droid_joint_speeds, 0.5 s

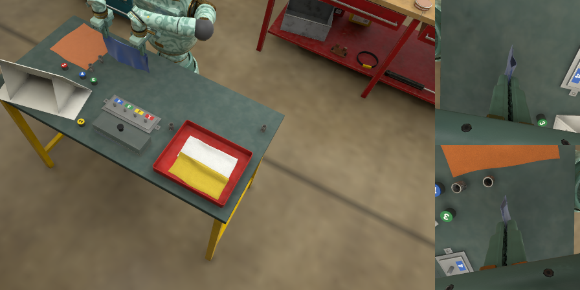R joints 128 36 -97 116 148 -108 23, 419 -124 1037, -1 1 -100, -100 -1 1, 2. L joints 132 30 -101 113 148 -102 22, 419 93 1038, -2 0 -100, 100 1 -2, 2. Torso joints 246. Base. Camera 1396 908 2271, -49 -18 -85, -48 88 9

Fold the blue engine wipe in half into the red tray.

[0.03, -0.01, 0.01, -0.04, 0.05, -0.03, -0.01, 0.99, 0.03, 0.00, 0.01, -0.05, 0.07, -0.04, -0.01, 0.99, 0.000, 0.000, 0.000, 0.000]
